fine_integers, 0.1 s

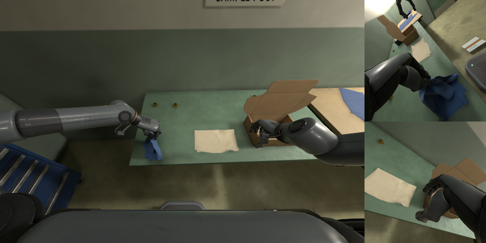R 396 -321 221, -1 2 -100, 99 -16 -1, 60, tips 17 9 123, 27 85 125, 6 86 124, -16 85 121. L 451 145 137, -1 0 -100, -9 100 0, 0, tips 16 -38 124, 24 -51 125, 6 -47 123, -13 -47 121. Base. Head 0 52. Camera 125 0 683, 61 0 -79, 0 -100 0
39606,-32092,22105,-23808,-20244,-80,5987,1667,896,12326,2704,8493,12455,560,8572,12415,-1599,8496,12120,45068,14518,13663,1450,-31322,-26,0,1604,-3811,12387,2385,-5146,12524,560,-4736,12311,-1256,-4709,12124,0,0,0,6,9085

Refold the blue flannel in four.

39613,-32097,22102,-23807,-20245,-79,5951,1673,864,12327,2749,8469,12456,560,8554,12412,-1575,8535,12116,45080,14317,12351,1464,-31323,-26,0,2176,-7350,10614,2182,-2810,11413,560,-4089,11942,-1211,-4713,12126,-5,0,-1,12,9087
